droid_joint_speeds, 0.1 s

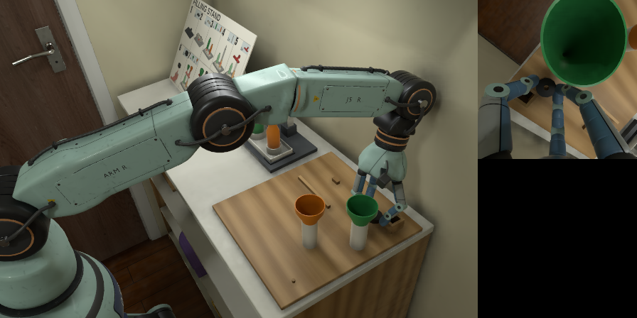R joints 14 60 36 -6 92 -116, 567 -190 57, -33 -7 -94, -22 98 0, 16, tips 0 -41 146, 4 0 147, -2 2 145. Torso joints 213. Base. Camera 116 -603 714, 31 70 -65, 87 -48 -11

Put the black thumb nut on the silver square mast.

[-0.13, -0.40, 0.49, -0.07, -0.13, -0.11, 0.86, 0.000, 0.000, 0.000, 0.000, 0.000, 0.000, 0.000, 0.000, 0.000, 0.000, 0.000, 0.000, 0.00]
